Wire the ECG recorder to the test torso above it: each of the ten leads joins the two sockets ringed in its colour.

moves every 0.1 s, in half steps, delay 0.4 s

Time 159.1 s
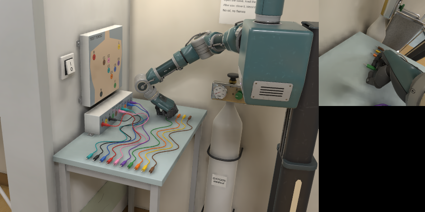C521 R518666651508594534598499478007t518531607i518563608m506543574r490540566l479539559e552575628

Rt500500499i500498499
Rt501506496i501493495m500500498r500500498l500500498
Rt501512493i502489492m500500497r500500497
Rt502515492i503487491m500500497l500500497
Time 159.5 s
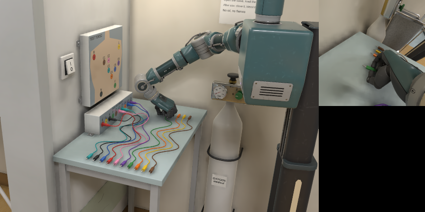C521 R518666651508594534598499478002t518533607i519557608m506543574r490540566l479539559e552575628

Rm500500497r500500497
Rt502515493i503486492m500500497r500500497l501501497
Rm500500497r500500497
Rm500500497r500500497l501501498
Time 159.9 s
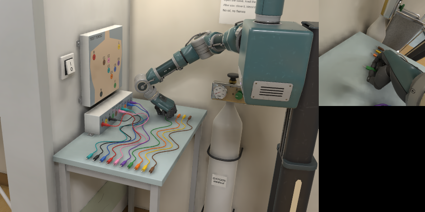C521 R518666651508594534598499478000t518534606i519555607m506543572r490540564l479539558e552575628

Rt501514492m500500497l500500498
Rm500500497r500501497l500500498
hold
Rm500501498l500501499
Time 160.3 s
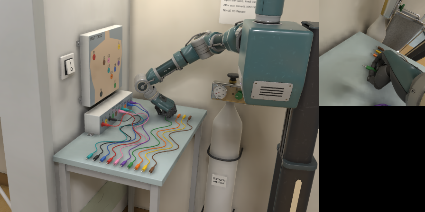C521 R518666651508594534598499478000t518535606i519555608m506544568r490540561l479540555e552575628

hold
R501492499i503486491m500501498r499501499l500501499
R500484497501498501500
R500472494500492503500
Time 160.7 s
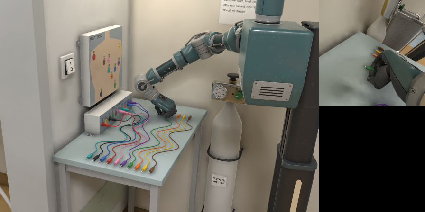C521 R518666651508594534598499478000t518535606i519555608m506544564r491541557l479540552e552575628

R497462491499486504500r500502499
R492454486499478507500
R485454479499472507500
R478460471497468508500
R471466467496466510500
